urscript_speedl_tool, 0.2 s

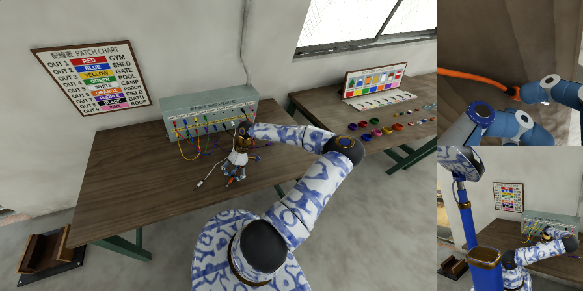R 71 690 409, -17 93 -32, -45 -37 -82, 27, tips 0 28 103, 16 9 132, -15 9 133. Base. Camera 705, 0 75 66, 100 0 0

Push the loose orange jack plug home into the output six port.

speedl(in_tool([0.006, -0.028, 0.047, -0.01, 0.01, -0.02]), a=5)
rq_move(207)
set_thumb([0.000, 0.000, -0.006])
set_index([0.000, 0.000, 0.000])
set_middle([0.000, 0.000, 0.000])
set_base([0.000, 0.000, 0.00])
